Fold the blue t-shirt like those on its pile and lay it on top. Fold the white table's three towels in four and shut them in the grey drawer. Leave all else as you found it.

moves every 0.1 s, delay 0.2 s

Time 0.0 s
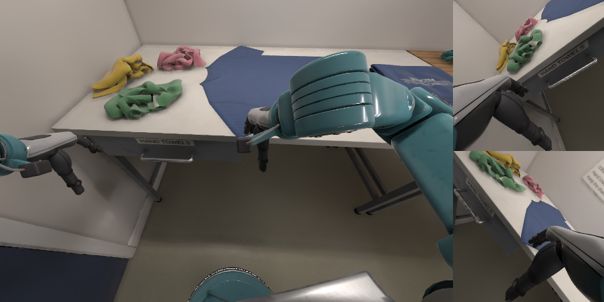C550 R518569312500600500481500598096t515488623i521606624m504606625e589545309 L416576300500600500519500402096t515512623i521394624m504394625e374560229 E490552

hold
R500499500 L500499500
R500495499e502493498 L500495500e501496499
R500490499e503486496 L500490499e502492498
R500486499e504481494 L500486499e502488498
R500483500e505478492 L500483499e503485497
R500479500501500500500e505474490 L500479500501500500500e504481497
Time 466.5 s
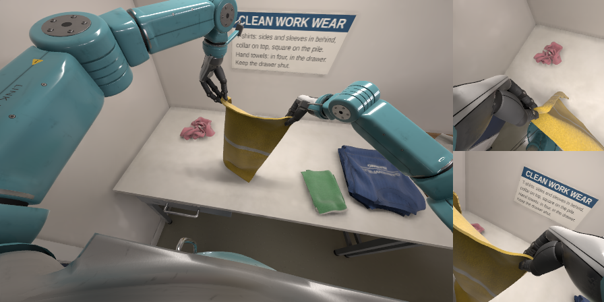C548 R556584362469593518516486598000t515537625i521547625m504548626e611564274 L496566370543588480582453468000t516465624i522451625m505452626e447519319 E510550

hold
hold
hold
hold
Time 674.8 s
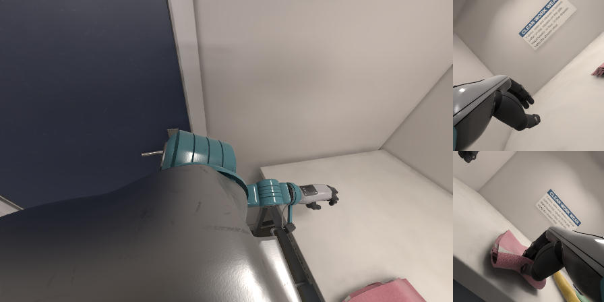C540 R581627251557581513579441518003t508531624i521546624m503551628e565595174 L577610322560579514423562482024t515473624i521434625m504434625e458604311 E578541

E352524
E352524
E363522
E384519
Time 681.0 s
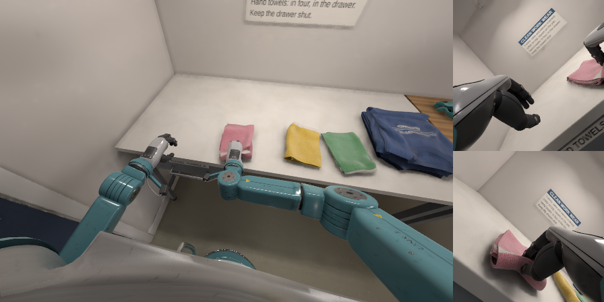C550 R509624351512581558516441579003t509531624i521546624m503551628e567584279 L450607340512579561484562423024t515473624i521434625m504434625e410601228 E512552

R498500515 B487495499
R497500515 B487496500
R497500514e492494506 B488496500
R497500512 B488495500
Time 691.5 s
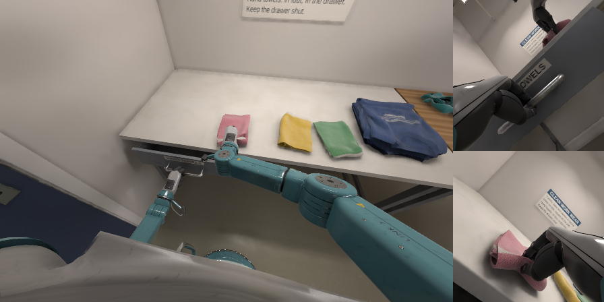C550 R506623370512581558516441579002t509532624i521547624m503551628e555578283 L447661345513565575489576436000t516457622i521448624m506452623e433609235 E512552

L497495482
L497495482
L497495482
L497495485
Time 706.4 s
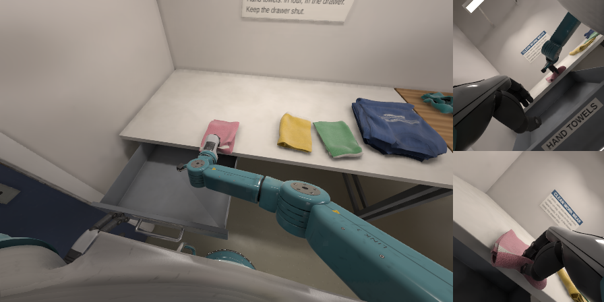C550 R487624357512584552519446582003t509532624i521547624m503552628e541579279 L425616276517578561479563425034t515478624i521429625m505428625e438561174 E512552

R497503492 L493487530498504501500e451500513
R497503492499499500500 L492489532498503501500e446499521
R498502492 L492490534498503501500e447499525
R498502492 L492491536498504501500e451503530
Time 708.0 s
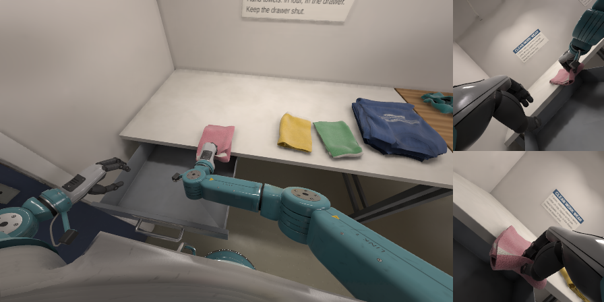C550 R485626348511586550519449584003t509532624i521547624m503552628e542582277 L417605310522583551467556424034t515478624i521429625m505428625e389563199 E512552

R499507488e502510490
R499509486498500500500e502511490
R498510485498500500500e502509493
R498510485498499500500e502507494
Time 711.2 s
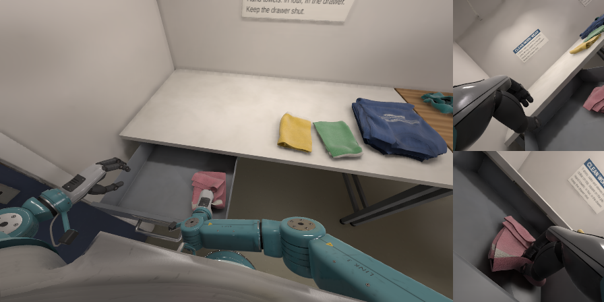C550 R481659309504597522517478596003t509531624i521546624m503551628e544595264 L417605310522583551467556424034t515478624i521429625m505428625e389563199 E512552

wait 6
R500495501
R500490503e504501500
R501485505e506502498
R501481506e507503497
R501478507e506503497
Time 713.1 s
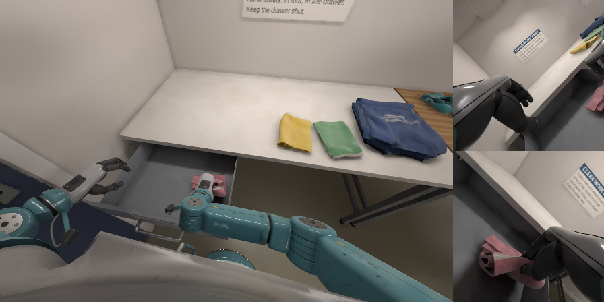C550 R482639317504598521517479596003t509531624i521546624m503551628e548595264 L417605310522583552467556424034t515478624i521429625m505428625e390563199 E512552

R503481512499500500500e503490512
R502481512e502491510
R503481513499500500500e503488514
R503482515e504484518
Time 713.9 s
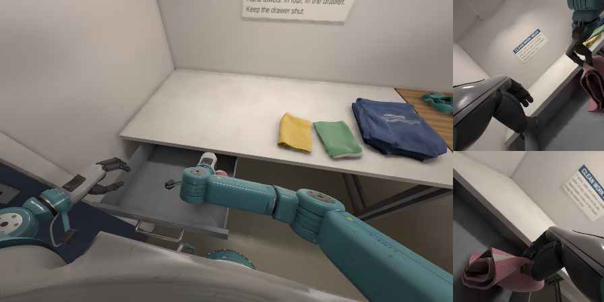C550 R485623328504598518517481597003t509531624i521546624m503551628e550585277 L417605310522583552467556424034t515478624i521429625m505428625e389563199 E512552

R504487517498500500500e503482514
R504487518e503480515
R504488519e502483512
R504489519499500501500e502483510
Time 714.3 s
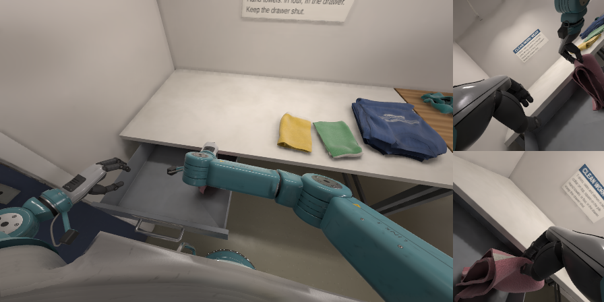C550 R486618335503599516517483597003t509531624i521546624m503551628e551578283 L417605310522583552467556424034t515478624i521429625m505428625e389563199 E512552

R504490519e502481510
R504490521499500500500e500484509
R504492521499500500500e499488506
R504494517e499490505
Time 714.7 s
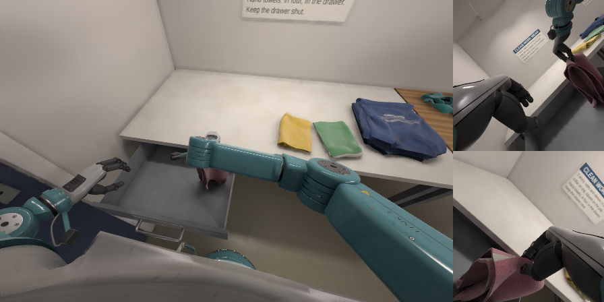C550 R488613343503599515517484597003t509531624i521546624m503551628e552570288 L417605310522583552467556424034t515478624i521429625m505428625e389563199 E512552

R503495513499500501500e500490504
R502497507
hold
hold
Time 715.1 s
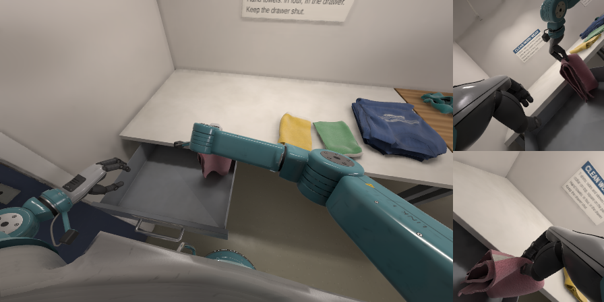C550 R489611350502599514517486598003t509531624i521546624m503551628e552565290 L417605310522583552467556424034t515478624i521429625m505428625e389563199 E512552

hold
hold
hold
hold
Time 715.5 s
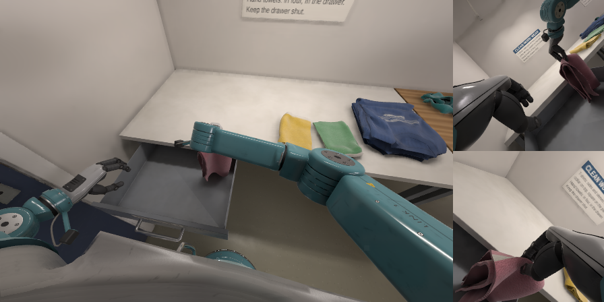C550 R489611350502599514517486598003t509531624i521546624m503551628e552565290 L417605310522583552467556424034t515478624i521429625m505428625e389563199 E512552

hold
hold
hold
hold
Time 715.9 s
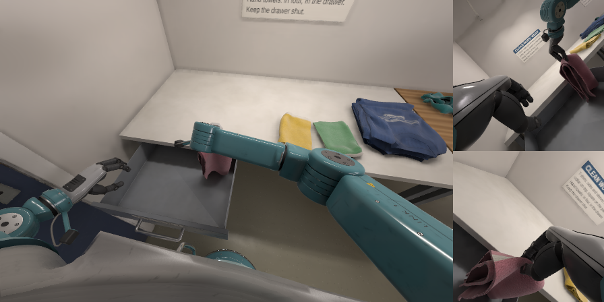C550 R489611350502599514517486598003t509531624i521546624m503551628e552565290 L417605310522583551467556424034t515478624i521429625m505428625e389563199 E512552

hold
hold
hold
hold
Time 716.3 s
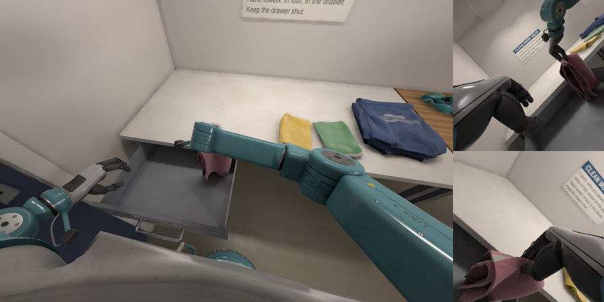C550 R489611350502599514517486598003t509531624i521546624m503551628e552565290 L417605310522583551467556424034t515478624i521429625m505428625e389563199 E512552

hold
hold
hold
hold
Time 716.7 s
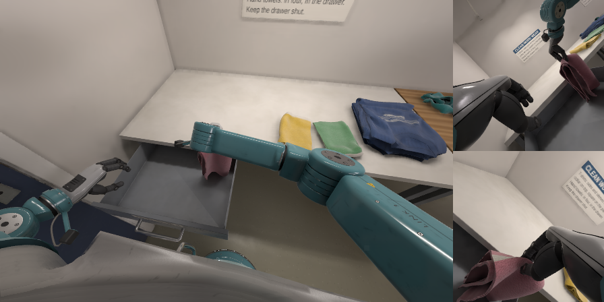C550 R489611350502599514517486598003t509531624i521546624m503551628e552565290 L417605310522583551467556424034t515478624i521429625m505428625e389563199 E512552

hold
hold
hold
hold
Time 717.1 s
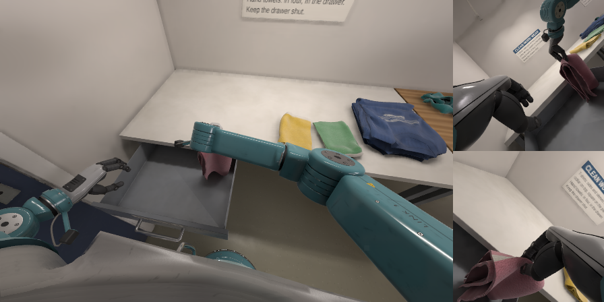C550 R489611350502599514517486598003t509531624i521546624m503551628e552565290 L417605310522583551467556424034t515478624i521429625m505428625e389563199 E512552

hold
hold
hold
hold
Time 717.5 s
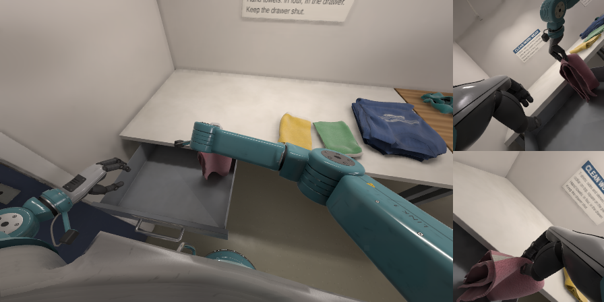C550 R489611350502599514517486598003t509531624i521546624m503551628e552565290 L417605310522583551467556424034t515478624i521429625m505428625e389563199 E512552

hold
hold
hold
hold
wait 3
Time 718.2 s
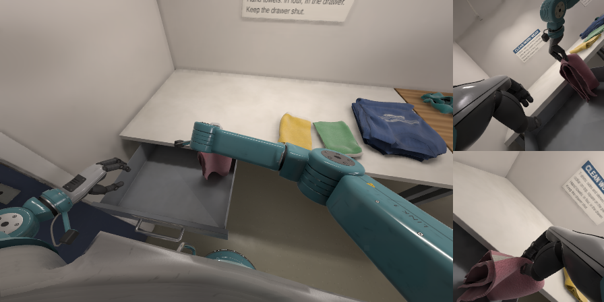C550 R489611350502599514517486598003t509531624i521546624m503551628e552565290 L417605310522583551467556424034t515478624i521429625m505428625e389563199 E512552

hold
hold
hold
hold
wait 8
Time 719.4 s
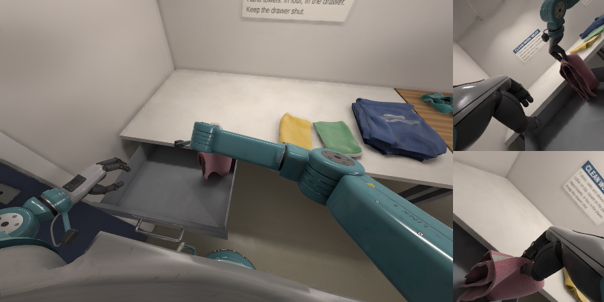C550 R489611350502599514517486598003t509531624i521546624m503551628e552565290 L417605310522583551467556424034t515478624i521429625m505428625e389563199 E512552

hold
hold
hold
hold
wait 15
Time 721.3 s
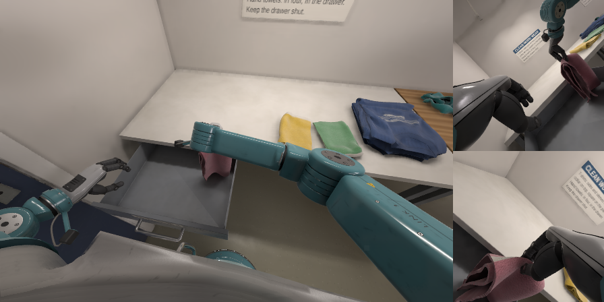C550 R489611350502599514517486598003t509531624i521546624m503551628e552565290 L417605310522583551467556424034t515478624i521429625m505428625e389563199 E512552

hold
hold
hold
hold
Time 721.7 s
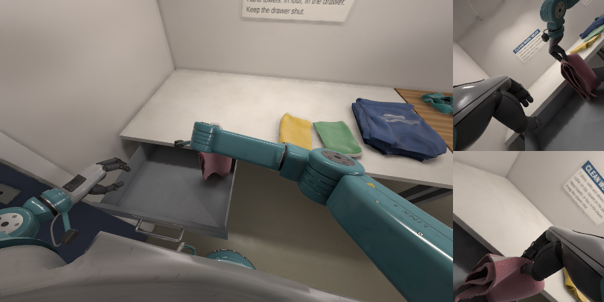C550 R489611350502599514517486598003t509531624i521546624m503551628e552565290 L417605310522583551467556424034t515478624i521429625m505428625e389563199 E512552

hold
hold
hold
hold
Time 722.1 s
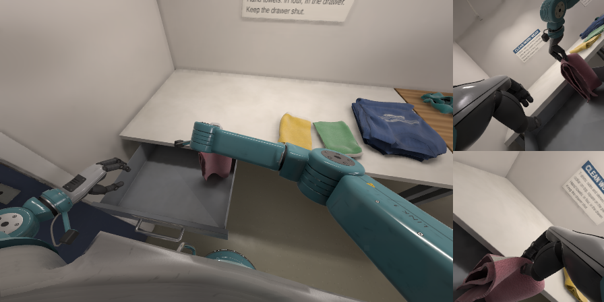C550 R489611350502599514517486598003t509531624i521546624m503551628e552565290 L417605310522583551467556424034t515478624i521429625m505428625e389563199 E512552

hold
hold
hold
hold
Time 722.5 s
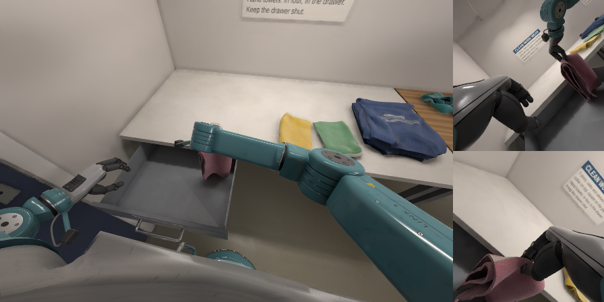C550 R489611350502599514517486598003t509531624i521546624m503551628e552565290 L417605310522583551467556424034t515478624i521429625m505428625e389563199 E512552

hold
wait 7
R501500506501501499500
R503501511
R502503507503501499500
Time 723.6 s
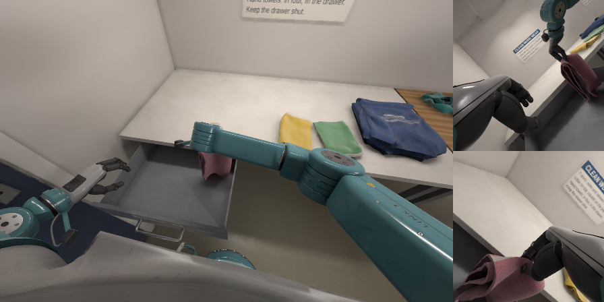C550 R489611350502599514517486598003t509531624i521546624m503551628e552565290 L417605310522583551467556424034t515478624i521429625m505428625e389563199 E512552

R499505498505501500500
R497507487506501499500
R496510479507501499500
R495511477505500499500
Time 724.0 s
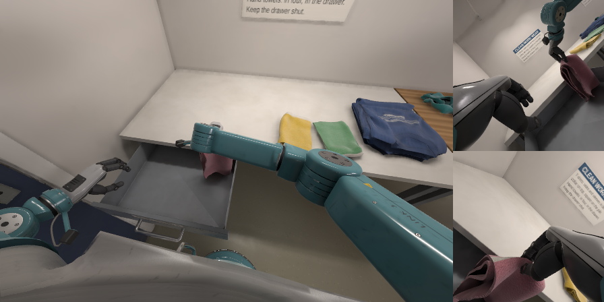C550 R489612352503598518519482597002t509531624i521546624m503551628e551565290 L417605310522583551467556424034t515478624i521429625m505428625e389563199 E512552

R496511479504500499500
R496512481503500499500
R496513482502500499500e498516491
R496513482e497517490
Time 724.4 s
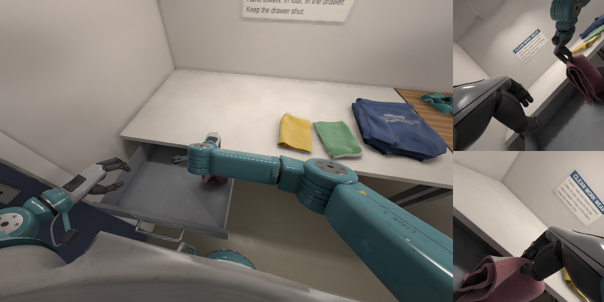C550 R488616344505596526519474595002t509532624i521546624m503551628e552571287 L417605310522583551467556424034t515478624i521429625m505428625e389563199 E512552

R496514483e497518488
R496514484e497518487
R496515484e497516488
R497516484499500500500e498515487
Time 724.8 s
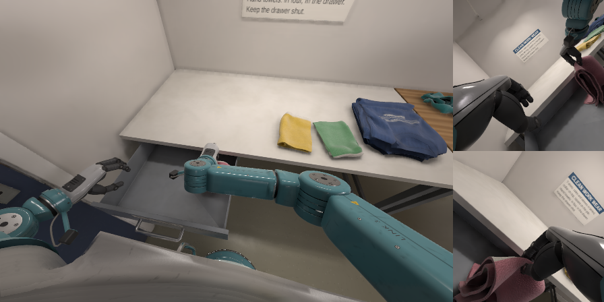C550 R486622336506596528519472594002t509532624i521546624m503551628e551577283 L417605310522583551467556424034t515478624i521429625m505428625e389563199 E512552

R497516484e497516485
R497516485499500500500
R497517485499500500500
R497517485498500501500e498505495
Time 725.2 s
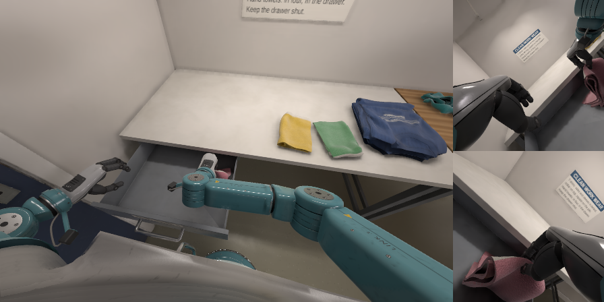C550 R485628329506596527519473594002t509532624i521546624m503551628e550584277 L417605310522583551467556424034t515478624i521429625m505428625e389563199 E512552

R497516486498500501500e499504496
R497516486498500500500e498505495
R497517486498500500500
R497517486498500501500
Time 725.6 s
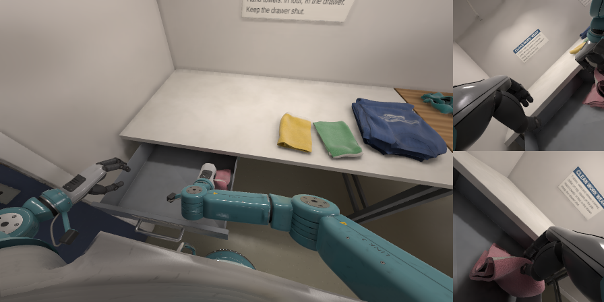C550 R484635323505597525519475595002t509532624i521546624m503551628e549587274 L417605310522583551467556424034t515478624i521429625m505428625e389563199 E512552

R497517486497500501500
R497516486
R497516486498499500500
R497516486497500501500
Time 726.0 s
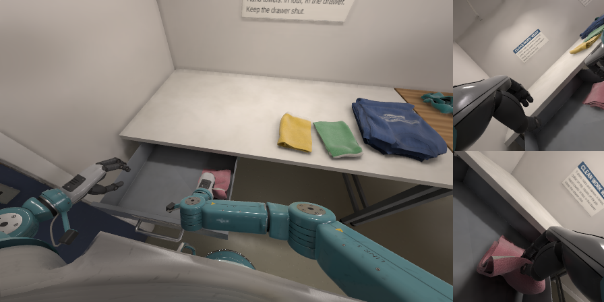C550 R483641318504597522519478595003t509532624i521546624m503551628e548590271 L417605310522583551467556424034t515478624i521429625m505428625e389563199 E512552

R497517485497500501500
R497516485497500501500
R497516485497500501500
R497515486497500501500
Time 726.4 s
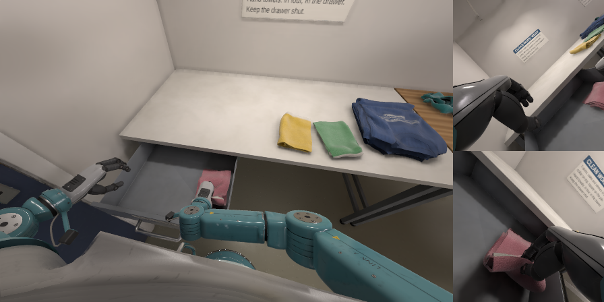C550 R481648312504598518520481596003t509531624i521546624m503551628e546593267 L417605310522583551467556424034t515478624i521429625m505428625e389563199 E512552

R496515486497500500500e496502495
R497512488497500500500e496500498
R498509491e498499500
hold
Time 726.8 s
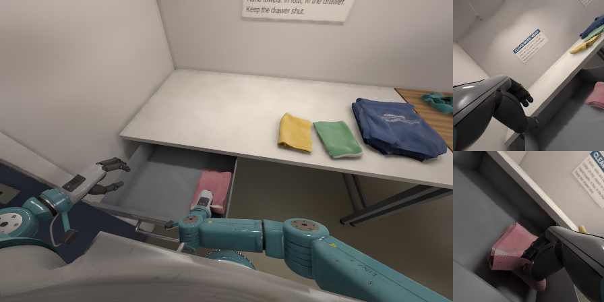C550 R480656304503599514520486597003t509531624i521546624m503551628e545595263 L417605310522583551467556424034t515478624i521429625m505428625e389563199 E512552

R500502499
hold
hold
hold
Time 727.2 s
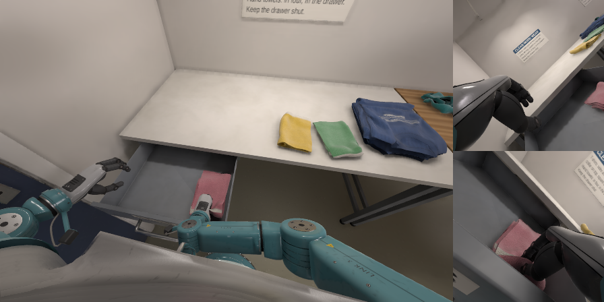C550 R480659302503599512520487597003t509531624i521546624m503551628e544595263 L417605310522583551467556424034t515478624i521429625m505428625e389563199 E512552

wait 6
R500495501
R501490503e504501499
R501484505e505503497
R501481506e505503497
R501479507e504503497
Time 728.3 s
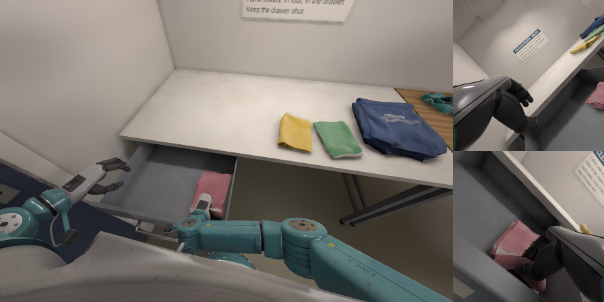C550 R480657303503599512520488597003t509531624i521546624m503551628e545595263 L417605310522583552467556424034t515478624i521429625m505428625e389563199 E512552

R502479508501500500500e503503496
R502479509e502502497
R503479509e502500501
R502480510e502497506
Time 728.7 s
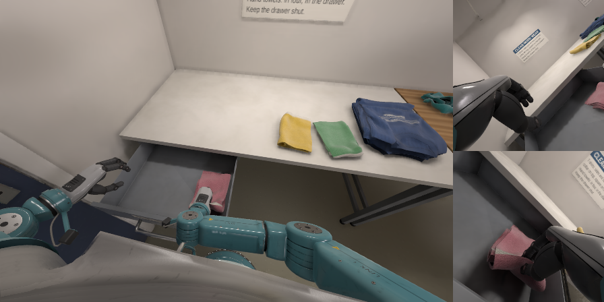C550 R480648305502599512520487597003t509531624i521546624m503551628e546597262 L417605310522583551467556424034t515478624i521429625m505428625e389563199 E512552

R502480511501499500500e502494509
R502480511e503491513
R503480512499499500500e504490515
R503481513499499500500
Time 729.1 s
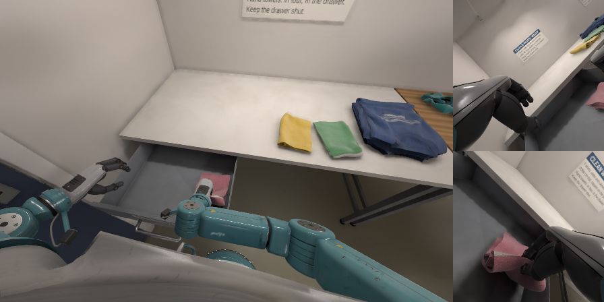C550 R481639310502599513519487597003t509531624i521546624m503551628e547596264 L417605310522583551467556424034t515478624i521429625m505428625e389563199 E512552

R503481514499499500500
R503481514499498500500
R502481514e504487515
R503482515499499500500e505482520
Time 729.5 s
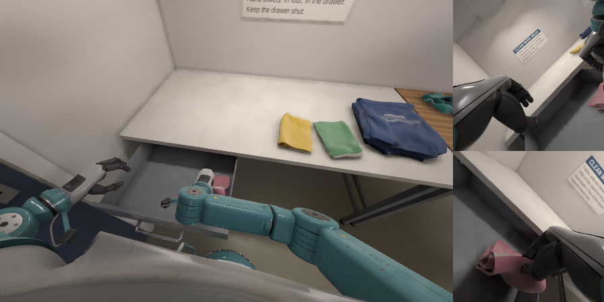C550 R482632314502599513518487598003t509531624i521546624m503551628e549592269 L417605310522583551467556424034t515478624i521429625m505428625e389563199 E512552

R503483514499498500500e506480520
R503484514499497500500e507481519
R503484513499496500500e508480519
R503483513498493500500e512478519
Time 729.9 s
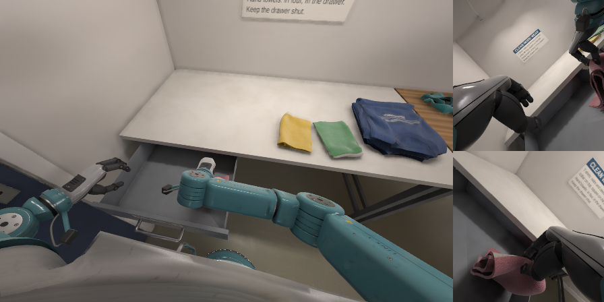C550 R484624321502599511515489598003t509531624i521546624m503551628e551586276 L417605310522583552467556424034t515478624i521429625m505428625e390563199 E512552

R503483513498490500500e515477517
R503484514498488500500e516480514
R504484514498487500500e517480513
R504485512498487500500e517478513
